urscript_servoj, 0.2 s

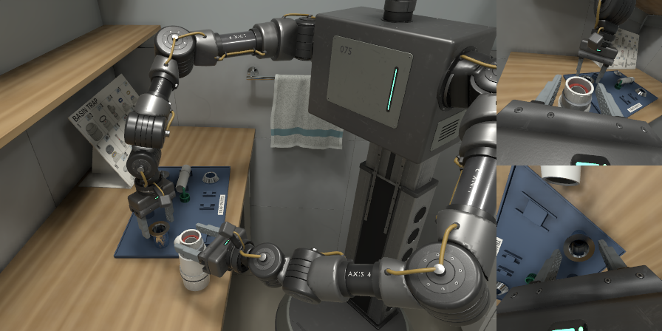R joints 93 19 -127 74 -56 13 -137, 603 -233 77, 0 0 -100, 97 26 0, 70. L joints 59 23 -99 87 13 3 -117, 583 -66 148, 38 -91 -14, -92 -39 1, 65. Torso joints 812. Base. Camera 815 502 729, -48 -69 -54, -81 58 -2
servoj([1.6318, 0.3257, -2.2163, 1.2910, -0.9735, 0.2218, -2.3905]) # right
rq_move(93) # right
servoj([1.0265, 0.4098, -1.7202, 1.5102, 0.2293, 0.0560, -2.0463]) # left
rq_move(104) # left
set_torso([0.812])
set_base([0.000, 0.000, 0.0000])

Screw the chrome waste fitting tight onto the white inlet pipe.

servoj([1.6025, 0.3180, -2.2220, 1.2692, -0.9544, 0.2109, -2.3968]) # right
servoj([1.0261, 0.4102, -1.7201, 1.5100, 0.2296, 0.0568, -2.0464]) # left
rq_move(197) # left
set_base([0.000, 0.000, -0.0001])
